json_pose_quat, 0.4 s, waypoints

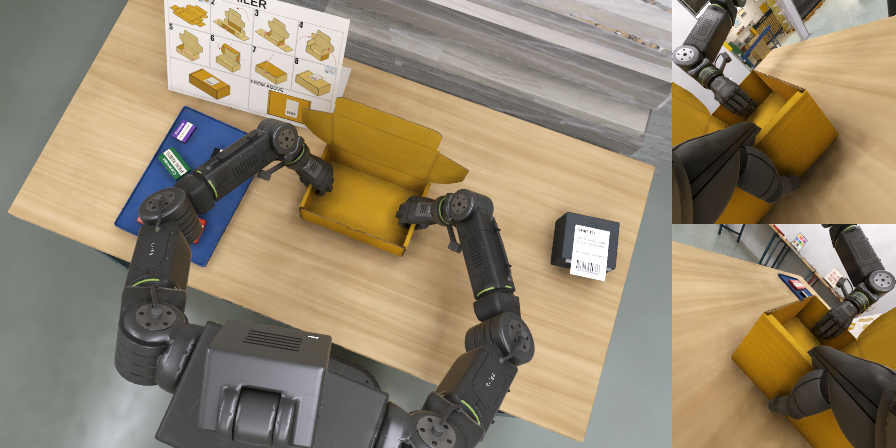R 525 -93 818, 0 1 -100, -12 99 1, 8, tips 13 29 106, 17 48 103, 3 51 104, -11 52 101, -24 52 92. L 525 147 818, 1 0 -100, 11 99 0, 7, tips 13 -26 104, 17 -46 105, 3 -45 104, -11 -43 102, -23 -45 92. Base. Camera 95 -60 2165, 26 9 -96, 37 -93 1
{"right": {"position": [0.525, -0.093, 0.818], "rotation": [0.001, -0.062, 0.998, 0.003], "gripper": 0.008, "thumb": [0.013, 0.029, 0.106], "index": [0.017, 0.048, 0.103], "middle": [0.003, 0.051, 0.104], "ring": [-0.011, 0.052, 0.101], "little": [-0.024, 0.052, 0.092]}, "left": {"position": [0.525, 0.147, 0.818], "rotation": [0.003, 0.057, 0.998, 0.002], "gripper": 0.007, "thumb": [0.013, -0.026, 0.104], "index": [0.017, -0.046, 0.105], "middle": [0.003, -0.045, 0.104], "ring": [-0.011, -0.043, 0.102], "little": [-0.023, -0.045, 0.092]}, "base": [0.000, 0.000, 0.000]}

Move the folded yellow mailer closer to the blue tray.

{"right": {"position": [0.525, -0.093, 0.817], "rotation": [0.000, -0.063, 0.998, 0.003], "gripper": 0.019, "thumb": [0.013, 0.021, 0.105], "index": [0.017, 0.056, 0.104], "middle": [0.003, 0.059, 0.105], "ring": [-0.011, 0.060, 0.101], "little": [-0.024, 0.059, 0.092]}, "left": {"position": [0.525, 0.146, 0.816], "rotation": [0.002, 0.057, 0.998, 0.002], "gripper": 0.017, "thumb": [0.013, -0.020, 0.104], "index": [0.017, -0.054, 0.105], "middle": [0.004, -0.054, 0.104], "ring": [-0.011, -0.053, 0.102], "little": [-0.023, -0.053, 0.092]}}
